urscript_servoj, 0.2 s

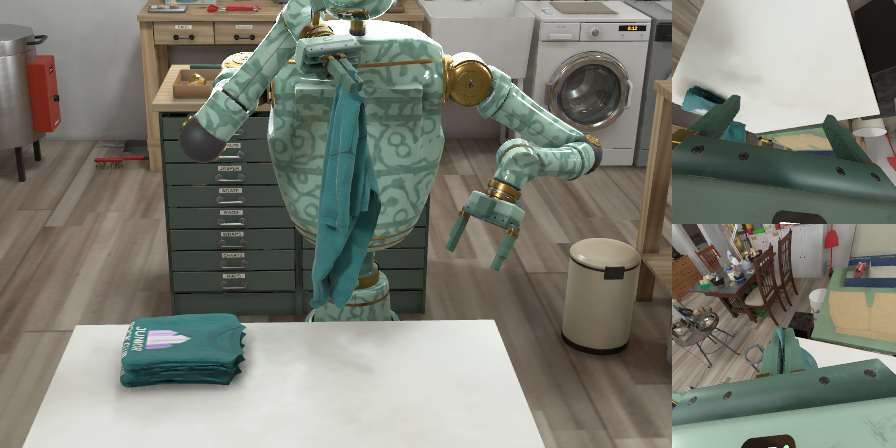R joints 83 16 -38 126 89 -129 93, 463 -32 1381, 82 44 -38, 47 -88 0, 5. L joints 5 59 -14 138 85 -83 20, 359 221 1002, 35 -44 -82, 78 63 0, 110. Torso joints 404. Base. Camera 2116 -125 1803, -92 4 -38, 4 100 1
servoj([1.4461, 0.2828, -0.6602, 2.1996, 1.5448, -2.2535, 1.6182]) # right
rq_move(244) # right
servoj([0.0864, 1.0306, -0.2490, 2.4009, 1.4878, -1.4422, 0.3524]) # left
rq_move(0) # left
set_torso([0.404])
set_base([0.000, 0.000, 0.0000])

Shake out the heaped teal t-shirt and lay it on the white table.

servoj([1.4490, 0.2753, -0.6316, 2.1907, 1.5285, -2.2204, 1.5641]) # right
rq_move(247) # right
